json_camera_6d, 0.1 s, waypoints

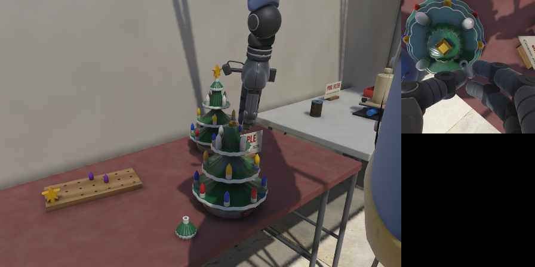R 130 -36 844, -7 85 52, 14 -51 85, 2, tips 0 -13 175, 15 15 178, -15 8 176. Base. Camera 1268, 0 -93 -37
{"arm": {"position": [0.130, -0.036, 0.844], "rotation": [-0.987, -0.133, 0.085, 0.142, -0.509, 0.849], "gripper": 0.002, "thumb": [0.000, -0.013, 0.175], "index": [0.015, 0.015, 0.178], "middle": [-0.015, 0.008, 0.176]}, "base": [0.000, 0.000, 0.000]}

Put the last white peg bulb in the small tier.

{"arm": {"position": [0.130, -0.034, 0.842], "rotation": [-0.983, -0.168, 0.072, 0.148, -0.502, 0.852], "gripper": 0.000, "thumb": [0.000, -0.009, 0.173], "index": [0.015, 0.007, 0.176], "middle": [-0.015, 0.008, 0.176]}, "base": [0.000, 0.000, 0.000]}
